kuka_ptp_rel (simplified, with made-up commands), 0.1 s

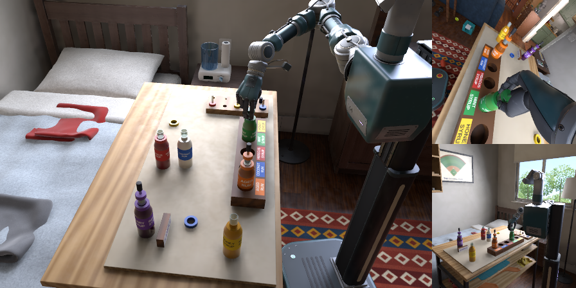R joints 63 97 -77 131 103 -45 -34, 351 -249 171, 0 0 -100, 51 86 0, 14, tips 15 33 124, 24 61 125, 6 63 125, -10 43 56, -22 42 51. Torso joints 719. Base. Camera 630 845 934, -11 -77 -63, -99 13 2

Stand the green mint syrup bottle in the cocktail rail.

PTP_REL {A1 -0.01, A2 0.01, A3 0.01, A4 -0.02, A5 0.04, A6 -0.01, A7 -0.05}
GRIP(11.7)
SET_thumb({thumb_x 0.0, thumb_y -7.1, thumb_z 2.0})
SET_index({index_x 1.2, index_y 4.0, index_z 1.0})
SET_middle({middle_x 0.0, middle_y 4.0, middle_z 1.0})
